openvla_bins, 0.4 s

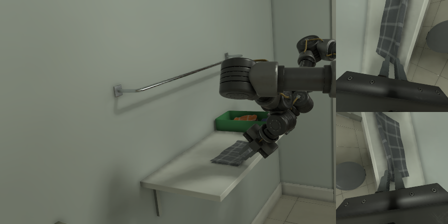R 387 103 1435, -70 69 20, -65 -73 22, 13. L 279 155 1277, -42 58 70, 65 73 -22, 14. Base. Camera 1339, -12 -97 -23

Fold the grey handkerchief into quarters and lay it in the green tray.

122 116 125 118 150 119 49 122 122 119 127 133 120 42 128 128 128
